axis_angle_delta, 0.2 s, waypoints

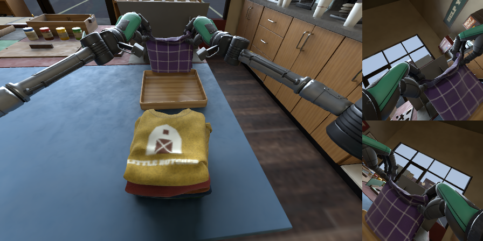R 828 -103 189, 74 39 -55, 49 27 83, 0, tips 17 40 123, 21 56 126, 4 54 125, -12 50 122, -28 52 109. L 824 46 198, 73 -38 -56, -51 24 -83, 0, tips 16 -42 123, 21 -56 125, 4 -55 125, -13 -51 122, -28 -53 109. Base. Head -6 30. Camera 205 -9 378, 70 -9 -71, -10 -99 3

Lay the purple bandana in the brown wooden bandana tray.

right position: 0.0 0.0 -1.4; rotation: 0.12 0.99 0.03 0.5; gripper: 0.0; thumb: 0.0 1.3 -0.5; index: -0.1 -1.0 -0.4; middle: 0.0 -0.4 -0.2; ring: 0.0 0.0 0.0
left position: -0.1 -0.1 -1.4; rotation: -0.09 1.00 0.04 0.3; thumb: 0.1 -1.3 -0.5; index: -0.1 0.8 -0.3; middle: 0.0 0.5 -0.2; ring: 0.0 -0.1 0.0; little: 0.0 -0.1 0.0
base: 0.0 0.0 0.0
